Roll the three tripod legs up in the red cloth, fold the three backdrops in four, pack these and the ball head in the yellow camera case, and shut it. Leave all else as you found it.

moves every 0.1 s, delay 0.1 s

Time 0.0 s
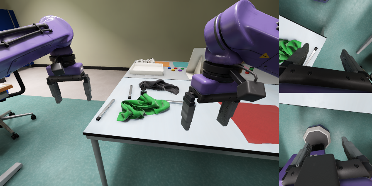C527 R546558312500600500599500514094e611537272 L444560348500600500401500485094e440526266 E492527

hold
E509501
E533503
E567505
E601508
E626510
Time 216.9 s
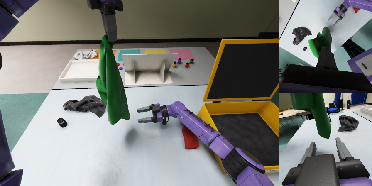C545 R500650349402519494494500600060e591620278 L482543348500600500555500416002e431524292 E509546

R468503499
R469501498
R472501498500500500500
R478500499
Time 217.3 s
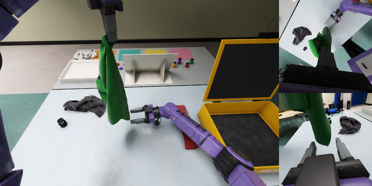C545 R490651348402518495495500600060e584621280 L482543348500600500555500416002e431524292 E509546

R484500499
hold
hold
R499500500
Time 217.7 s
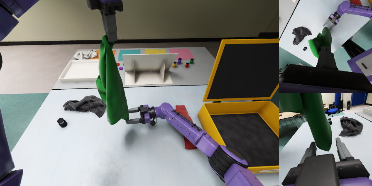C545 R485651348402517494494500600060e580621281 L482543348500600500555500416002e431524292 E509546

hold
hold
hold
hold
hold
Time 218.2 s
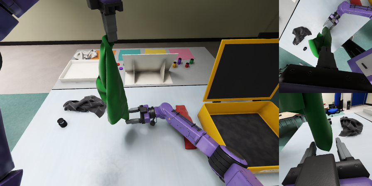C545 R485651348402518495494500600060e580621281 L482543348500600500555500416002e431524292 E509546

hold
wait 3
R497500500500500500497
R494500501
R491500501
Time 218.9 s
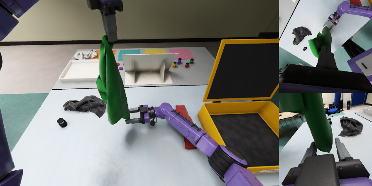C545 R484651348402518494494500600057e580621281 L482543348500600500555500416002e431524292 E509546

R490499501
R492499501501500500500
hold
R499500500501500500497
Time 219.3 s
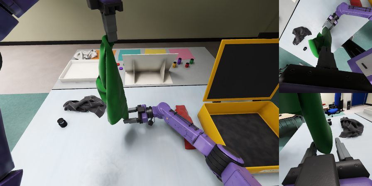C545 R482651349402518494494500600057e578620282 L482543348500600500555500416002e431524292 E509546

hold
hold
hold
hold
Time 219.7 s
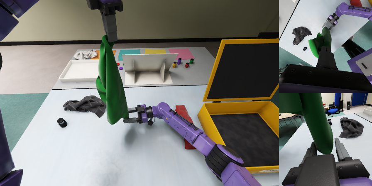C545 R481651349402518494494499600054e577620282 L482543348500600500555500416002e431524292 E509546

hold
R500500500500500500490
hold
R500500500500500500487
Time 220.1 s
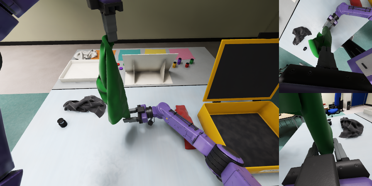C545 R481651349402518495494500600044e577620282 L482543348500600500555500416002e431524292 E509546

hold
R500500500500500500489
hold
R500500500500500500489
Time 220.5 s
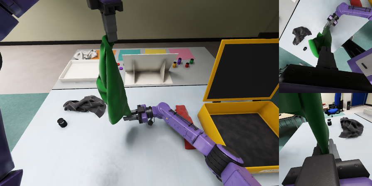C545 R481651349402518495494500600022e577620282 L482543348500600500555500416002e431524292 E509546

hold
R500499500500500500489
hold
hold
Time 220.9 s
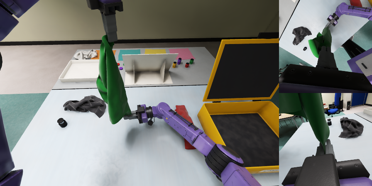C545 R481651349402517494494500600007e577620282 L482543348500600500555500416002e431524292 E509546

hold
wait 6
R504499500500500499500 L498500499
R509496500500500496500 L496500499
R519492501500501492500 L492500499
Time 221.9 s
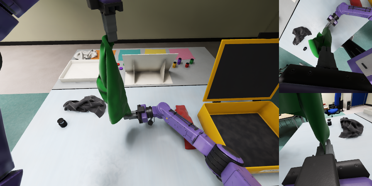C545 R482651349402518494494500600007e577620282 L482543348500600500555500416002e431524292 E509546

R528486501500500488500e532485502 L488501499
R538482502500500485500 L483502499
R543478502501500482500 L480503499
R545475502501500480500 L478504498
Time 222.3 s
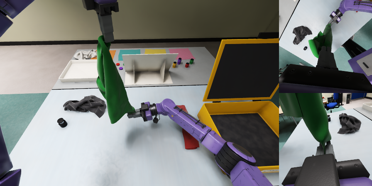C545 R489647349404529495495500600007e587616282 L479543348500600500555500416002e428524292 E509546

R544473502501500479500 L478504498
R542472502500499479500 L478505498
R540471502500499479500 L478506499
R537469502500500479500e519459503 L478508499
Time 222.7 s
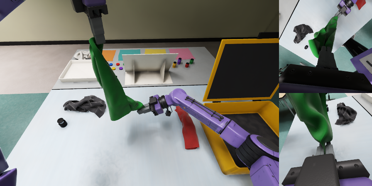C545 R503639350413549496495500600007e599603284 L472544347500600500555500416002e422526290 E509546

R534468502501500479500 L477509499
R531466501501500479500 L477510498
R530465501501499479500 L477511498
R529463501501499479500 L478514498
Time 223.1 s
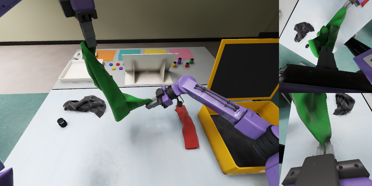C545 R515629350426568497496500600007e605590285 L464547347500600500555500416002e415528289 E509546

R529463501501499479500 L478516499
R528461501501500479500 L478519499
R527460501501500479500e494461503 L477521499
R526458501501500479500e490460503 L477523499
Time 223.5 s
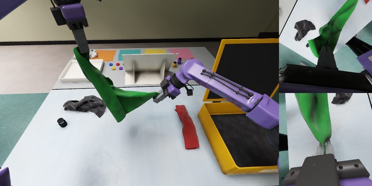C545 R524617351444583497495500600007e606576285 L457552347500600500555500416002e408532288 E509546

R525456501500500478500e486461503 L477524498
R524455501501500478500 L478527498
R522453501501500479500 L478528499
R520452500501499479500 L478530499
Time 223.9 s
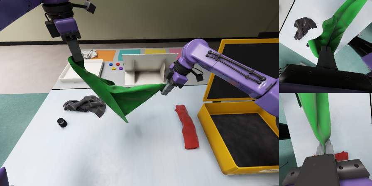C545 R533603351464593498496500600007e603563286 L450560346500600500555500416002e400538287 E509546

R518451500501500479500 L478531499
R515454500500500480500 L479530498
R512458500500500482500e473469498 L481527499
R508467500500500486500e477478499 L485521499
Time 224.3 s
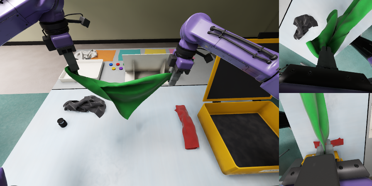C545 R539588351486599499495500600007e596550285 L443570346500600500555500416002e393545285 E509546

R506477500501500491500 L490515500
R504487500
R502494500500500498500
L500501499
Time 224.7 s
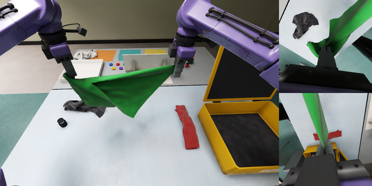C545 R541579351499600500495500600007e590544285 L439576346500600500555499416002e390549284 E509546

hold
R500500500
hold
L500499500
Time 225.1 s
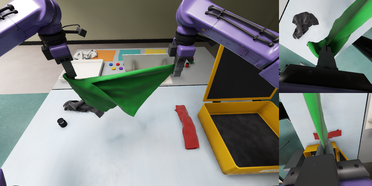C545 R541579351500600500495500600007e589543285 L439576346500600500555500416002e390549284 E509546

hold
hold
hold
hold
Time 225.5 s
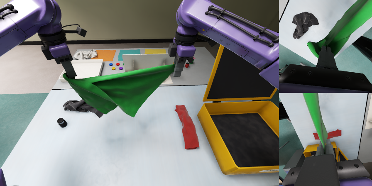C545 R541579351500600500495500600007e589544285 L439576346500600500555500416002e390549284 E509546

R498497499 L501503500500499500500
R495493499 L503508500500497500500
R489485499 L506517500500492500500
R484478499 L509525499500488500500
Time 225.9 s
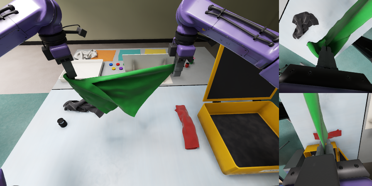C545 R541578351500600500495500600007e589543285 L439577346500600500555500417002e389550284 E509546

R478470499 L511533499500484500500
R474465498 L513538499500482500500
R472463498 L515542499500481500500
R472462498501499500500 L516543499500480500500
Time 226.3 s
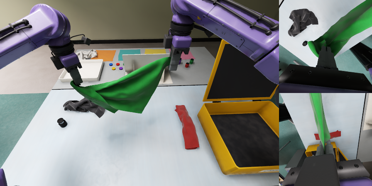C545 R535570351500600499495501600007e581539285 L442586346500600499568500427002e389552284 E509546

R472461498 L516543499501480500500
R472462498 L515542499501480500500
R473464498 L514540499501481500500
R477469499 L513538499500482499500
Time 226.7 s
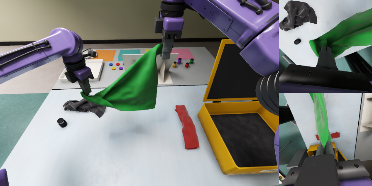C545 R527559350500600500495500600007e566534284 L447599345500600499581500441002e389555286 E509546

R484479499 L510530499500486499500
L507518500500491499500
hold
L502501500
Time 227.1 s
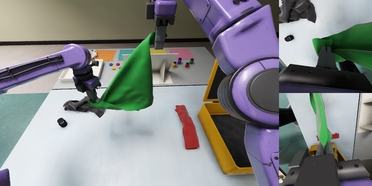C545 R519549350500600500494500600007e549536283 L451611345500600499591500459002e390557288 E509546

hold
hold
hold
hold
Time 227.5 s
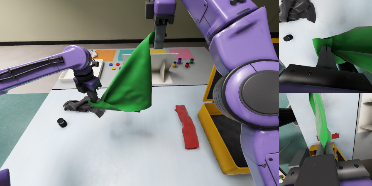C545 R519549350500600500494500600007e547537283 L451612345501600500592499460002e389557288 E509546

hold
L501500500500500501540
L501500500500500501540
L500500500500500500540
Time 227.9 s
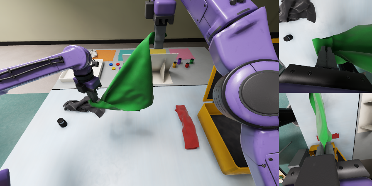C545 R519549350500600500494500600007e548537283 L451612345500600500591499460020e390557288 E509546

hold
hold
hold
hold
